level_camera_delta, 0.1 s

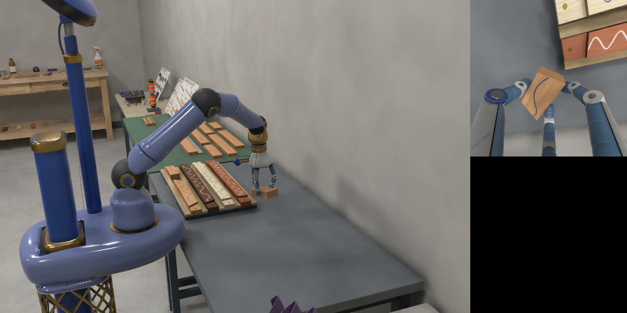R 82 699 1695, 6 100 -3, 42 0 91, 50, tips 0 -41 151, 25 15 150, -24 15 150. Base. Camera 807, -1 32 95, 100 3 0

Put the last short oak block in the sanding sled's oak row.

R450500543500513501485t500506499i499497499m502497500
